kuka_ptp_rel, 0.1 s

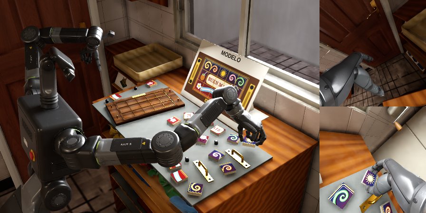R joints 109 46 -83 58 -126 88 -116, 667 -484 946, 0 0 -100, 57 -82 0, 43, tips 15 17 124, 23 76 125, 6 76 125, -10 40 62, -21 39 56. L joints 166 51 -135 110 100 -115 131, 412 380 1034, 0 0 -100, 8 -100 0, 96, tips 15 12 123, 23 -103 125, 6 -107 126, -10 -40 66, -21 -39 60. Torso joints 164. Base. Camera -169 -1190 1811, 44 71 -54, 83 -56 -7

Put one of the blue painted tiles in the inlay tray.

R: PTP_REL {A1 0.41, A2 0.50, A3 0.38, A4 4.79, A5 0.76, A6 2.30, A7 1.71}
R: GRIP(28.5)
